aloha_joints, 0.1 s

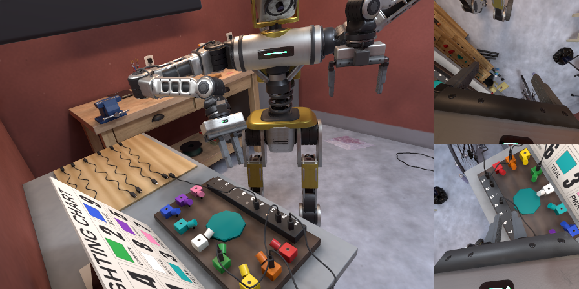R joints 83 47 -87 118 -118 64 38, 477 -99 161, 47 30 -83, 60 -79 5, 22. L joints -12 128 34 140 -53 73 -120, 262 219 260, 0 0 -100, 0 100 0, 110. Torso joints 465. Base. Camera 1038 44 524, -84 -27 -47, -23 96 -15
[-0.215, 2.227, 0.591, 2.440, -0.920, 1.275, -2.102, 1.00, 1.450, 0.827, -1.519, 2.065, -2.057, 1.118, 0.660, 0.20, 0.465, 0.000, 0.000, 0.000]

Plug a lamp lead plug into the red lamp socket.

[-0.215, 2.228, 0.592, 2.441, -0.919, 1.275, -2.101, 1.00, 1.516, 0.914, -1.515, 2.092, -1.872, 1.248, 0.495, 0.25, 0.465, 0.000, 0.000, 0.000]
